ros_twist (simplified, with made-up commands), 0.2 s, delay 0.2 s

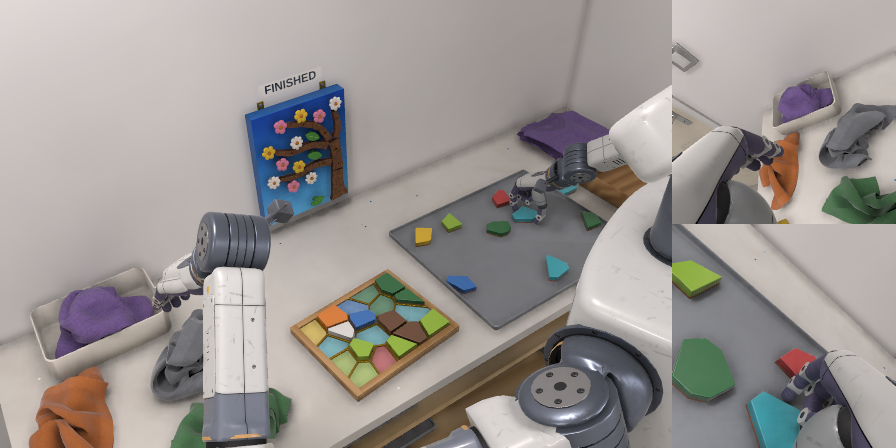R 433 -598 22, -1 0 -100, 96 -28 0, 37, tips 15 11 125, 15 83 125, 7 43 75, -10 41 66, -21 39 60. L 565 284 358, 0 0 -100, -100 0 0, 96, tips 15 12 123, 21 -106 124, 4 -106 125, -12 -107 122, -28 -104 102. Base. Camera 13 650 1028, 49 -59 -63, -79 -61 -5

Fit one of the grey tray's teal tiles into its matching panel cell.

right_twist: {linear: {x: 0.000, y: 0.000, z: 0.000}, angular: {x: 0.00, y: 0.00, z: 0.00}}
right_gripper: {position: 0.030}
right_thumb: {thumb_x: 0.000, thumb_y: 0.022, thumb_z: 0.000}
right_index: {index_x: 0.000, index_y: -0.026, index_z: 0.000}
right_middle: {middle_x: 0.000, middle_y: 0.000, middle_z: 0.000}
right_ring: {ring_x: 0.000, ring_y: 0.000, ring_z: 0.000}
right_little: {little_x: 0.000, little_y: 0.000, little_z: 0.000}
left_twist: {linear: {x: 0.000, y: 0.000, z: 0.000}, angular: {x: 0.00, y: 0.00, z: 0.00}}
left_gripper: {position: 0.096}
left_thumb: {thumb_x: 0.000, thumb_y: 0.000, thumb_z: 0.000}
left_index: {index_x: 0.000, index_y: 0.000, index_z: 0.000}
left_middle: {middle_x: 0.000, middle_y: 0.000, middle_z: 0.000}
left_ring: {ring_x: 0.000, ring_y: 0.000, ring_z: 0.000}
left_little: {little_x: 0.000, little_y: 0.000, little_z: 0.000}
cmd_vel: {linear: {x: 0.000, y: 0.000}, angular: {z: 0.00}}
